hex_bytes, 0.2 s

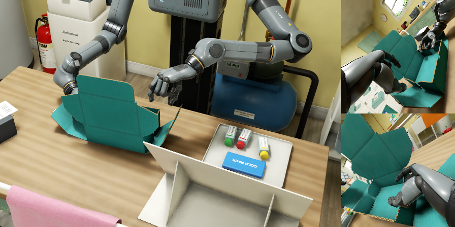R -210 934 1109, 91 27 -32, -36 9 -93, 33, tips 21 11 123, 26 78 125, 6 43 72, -13 40 65. L 0 826 1062, -28 90 -33, 85 40 35, 31, tips 17 -13 123, 26 -79 125, 6 -43 75, -13 -40 67. Base. Camera 1001, 2 64 77, 100 -3 0

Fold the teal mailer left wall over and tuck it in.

800800800800800800A198008008008008008008008008008008008007608387F380B8806609C57FF83E8008017C5800800800800800800800800800800
